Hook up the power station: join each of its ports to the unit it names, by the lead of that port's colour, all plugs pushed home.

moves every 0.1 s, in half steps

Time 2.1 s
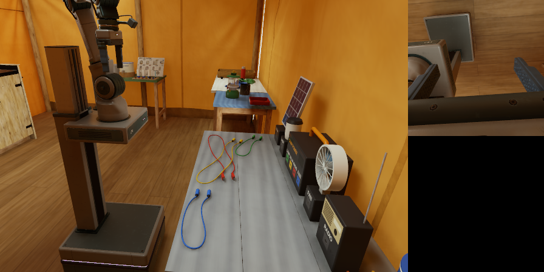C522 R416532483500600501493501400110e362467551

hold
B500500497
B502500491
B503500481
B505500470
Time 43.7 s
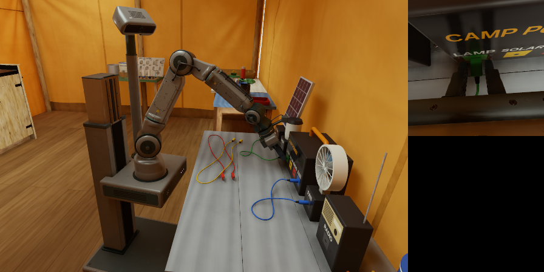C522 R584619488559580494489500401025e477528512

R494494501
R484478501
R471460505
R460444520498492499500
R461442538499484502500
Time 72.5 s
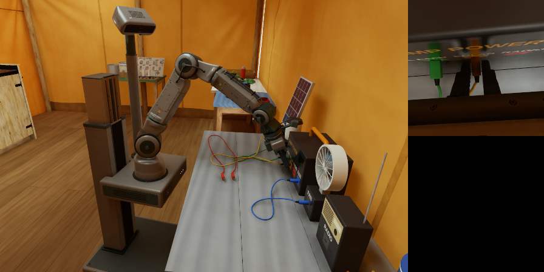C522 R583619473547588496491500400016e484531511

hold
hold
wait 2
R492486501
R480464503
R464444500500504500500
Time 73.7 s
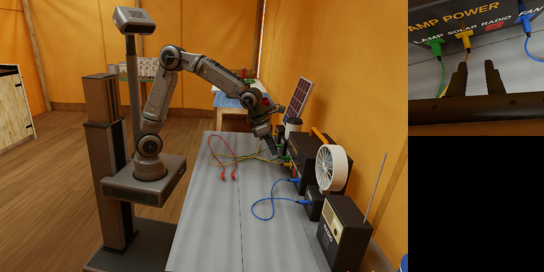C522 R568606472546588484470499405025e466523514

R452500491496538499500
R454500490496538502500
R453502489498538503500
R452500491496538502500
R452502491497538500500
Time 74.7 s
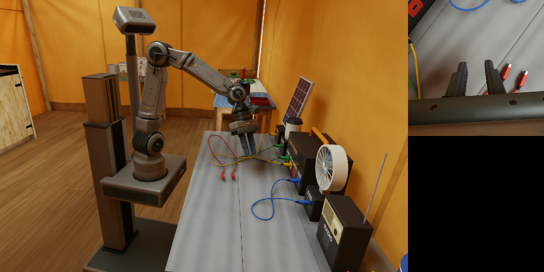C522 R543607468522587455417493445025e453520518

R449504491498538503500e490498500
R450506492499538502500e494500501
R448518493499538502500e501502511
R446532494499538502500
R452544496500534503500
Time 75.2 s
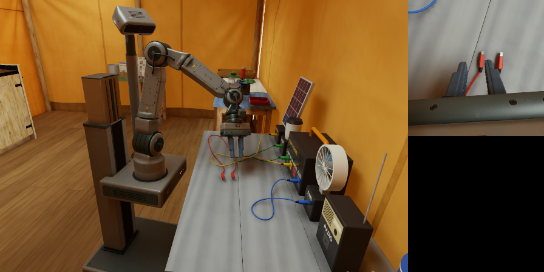C522 R529610466504586450403491476025e452520520

R462550496500526503500
R477540497499516502500
R490520500500506500500
hold
R500500500
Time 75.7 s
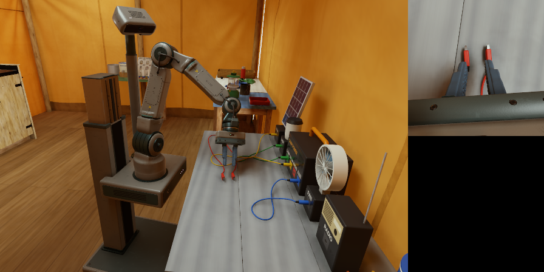C522 R524618465497586449401490489025e457522526

hold
R499506494500500500494
R498518483
R500526477
R502524481
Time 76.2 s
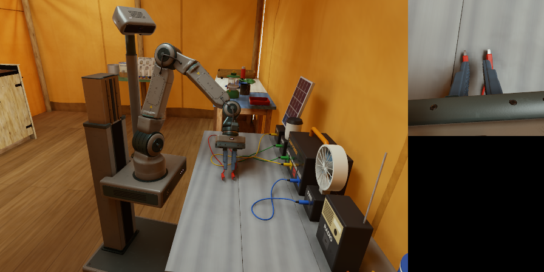C522 R524622462497586449401490489019e460523527

R501518488
R501514496
R503510500
R507506500
R514506501501500496500
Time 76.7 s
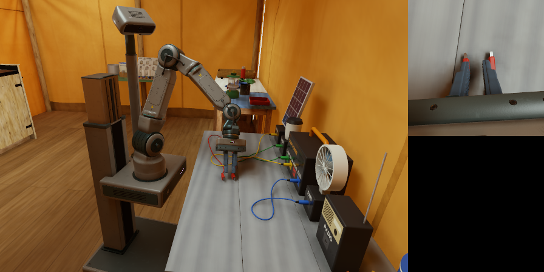C522 R524624461497586449401490489018e464524528

R522506501501500486500
R523510503502500474500
R517514501504500468500
R513512500504498465500
R514508501504496465500
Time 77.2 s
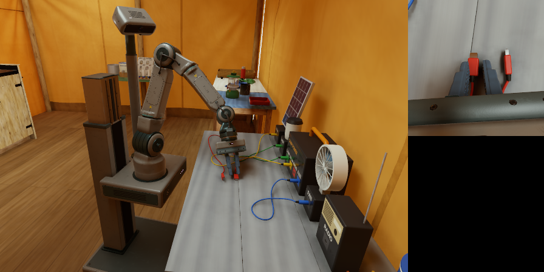C522 R530626461519585451402515488019e460523527

R515504504503494472500
R516502502504494485500
R513500503501496496500
R507500500500498500500
R504502501499498504500
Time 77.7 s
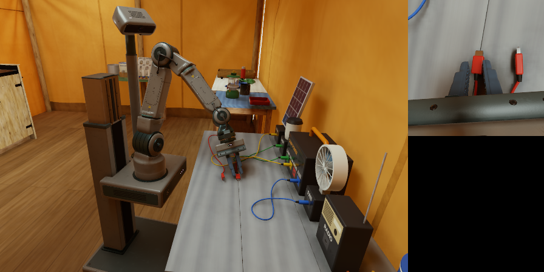C522 R533626462528584453404524485019e457522526

R501506498499500512500
R501508498497500513500
hold
R500500500500500503500
hold
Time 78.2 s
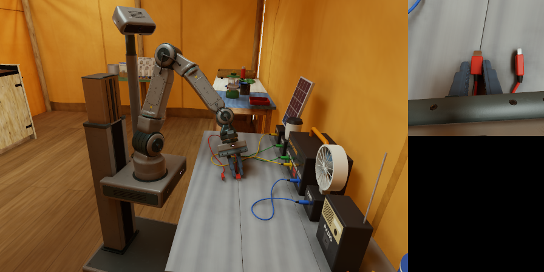C522 R533627462523585453403518485019e461523526

hold
hold
R500504500499500512497
R498506499496500522500
R500508500496500525500
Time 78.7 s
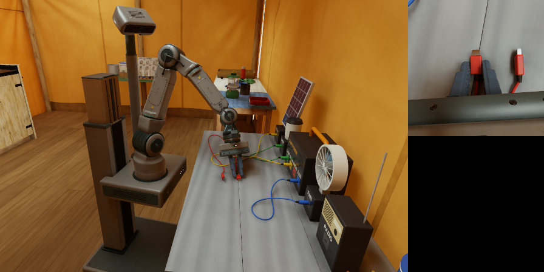C522 R533627462516586451402510485017e464524527

R500508500497500520500
R500506500499500512500
R500504500499500504500
hold
hold
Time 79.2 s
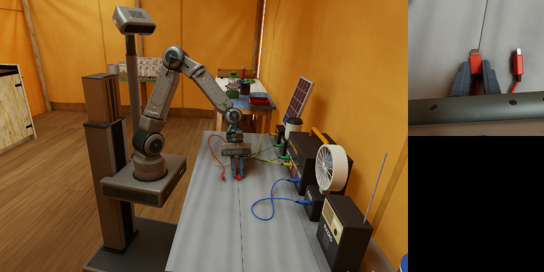C522 R533628462508586450401500485017e468526529

R500476500500496500492
R502446501500494500492
R503418500501490498492
R507412498500484500500
R518426496498476499500
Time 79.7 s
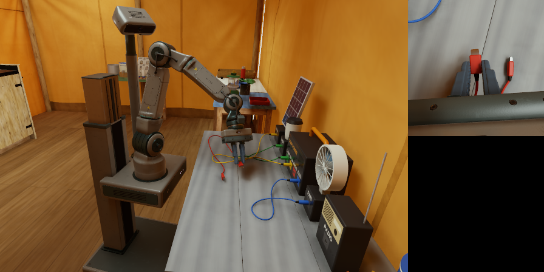C522 R533614462512586451403500477016e456521520

R531448496498468499500
R541472496497462500500
R542486494497460500500
R542496494498460499500
R544498496498460499500
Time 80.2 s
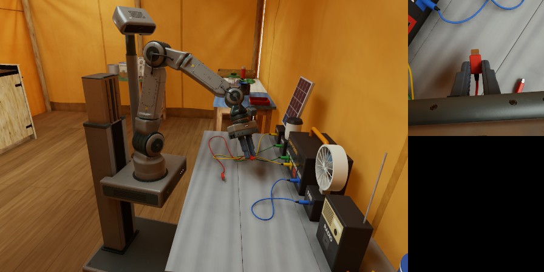C522 R543607461527586456415500447016e452520514

R544498496498460499500
R542500497498460499500
R541500496500460497500
R541500496500460497500
R541498496498460499500
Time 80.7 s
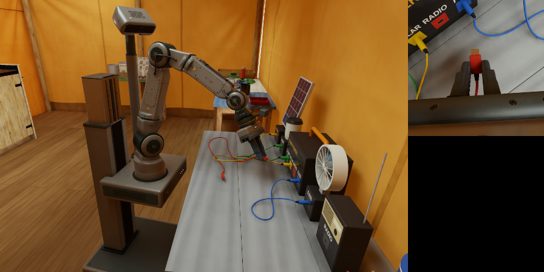C522 R555606460544584469441501419016e457521513

R540500498498460499500
R540502498500460497500
R541504499500460497500
R542510497500460497500
R544520498498460499500
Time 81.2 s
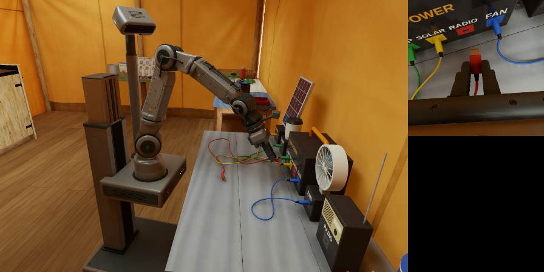C522 R566607459553583486473501404016e464523509

R542538497500466500500
R538552499500476500500
R533556500501484498500e551522483
R526548499501488498500
R516528499
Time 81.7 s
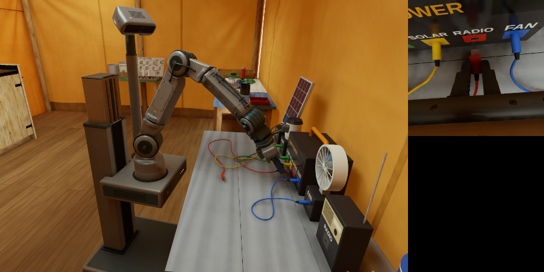C522 R575619459555583496491501400016e477528503

hold
hold
R499500502
hold
R503498500
R512496497498500499500
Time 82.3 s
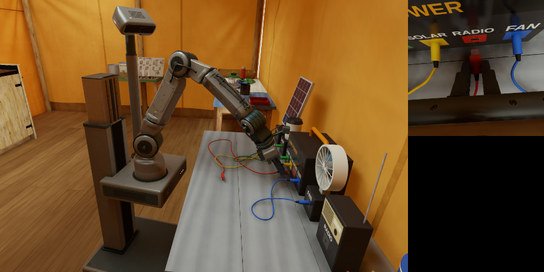C522 R575619459556583496491501400016e478528503

R518496496
R517498498
R511498499
R511498499
R514500498
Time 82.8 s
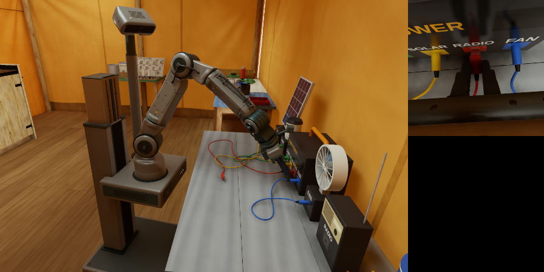C522 R578619459556583495491501400016e481529503

R521502499500500497500
R527502498499500494500
R532502497498500493500
R534502496498500493500
hold
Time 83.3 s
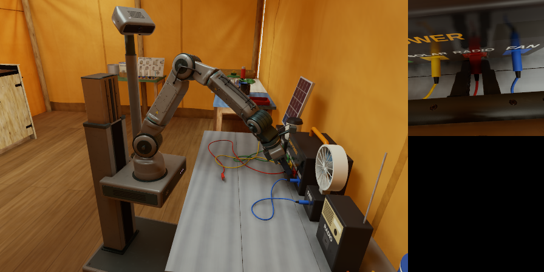C522 R580619458556583495491500400016e483531503

R520502497499500494500
R506500499498500499500
R500500500500500500500
R500500500500500500500
hold
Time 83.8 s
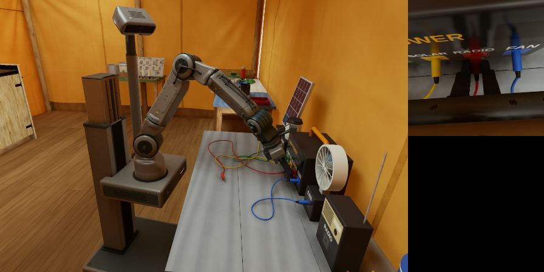C522 R580619458556583495491500400016e482530503

hold
R502500501500500500510
R502500501500500500509
hold
hold
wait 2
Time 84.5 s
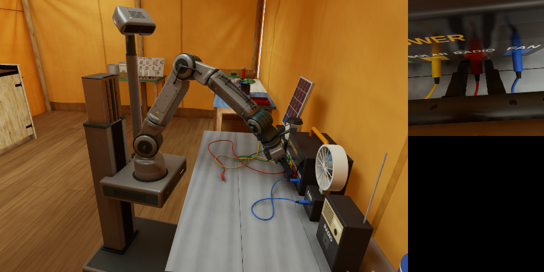C522 R581619458556583495491500400025e482530503

R497496500
R484478501
R468456503
R448442505500508500500
R438442505503518500500
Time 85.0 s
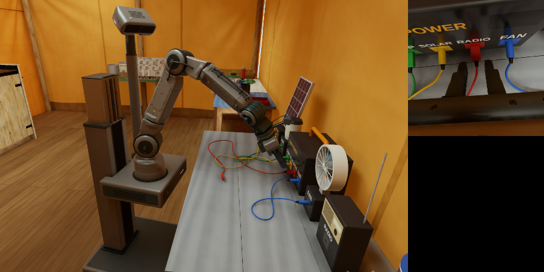C522 R573610459556583493487501401025e474527505

R435462506506528499500
R439484504507534500500
R444498505507536500500
R444500505507536500500
R444500505507538500500
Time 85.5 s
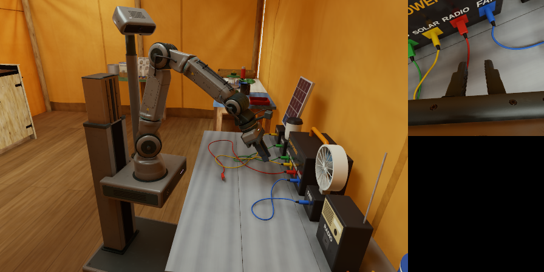C522 R557607460552583482458507409025e458521508

R445502506507538500500
R445502506508538499500
R444502505510538497500
R444502505508540496500
R444502505507540498500
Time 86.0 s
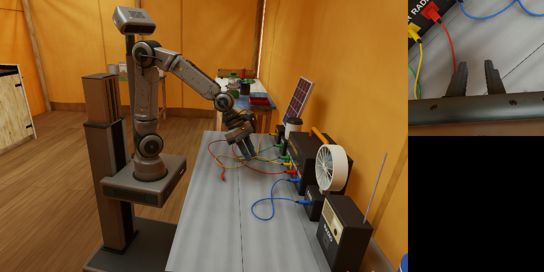C522 R544608462546584473433513427025e444519505

R445502503507538498500
R445502503506538495500
R444502505506538495500
R442502506506538495500
R444504505505538494500
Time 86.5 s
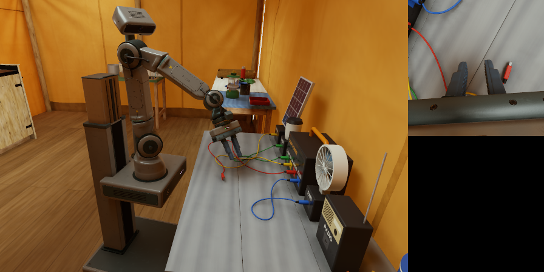C522 R528608463538584462412520457025e430519502

R444508505505540494500
R444522505504540495500
R445540506504536498500
R455550506503530500500
R468548503501522498500
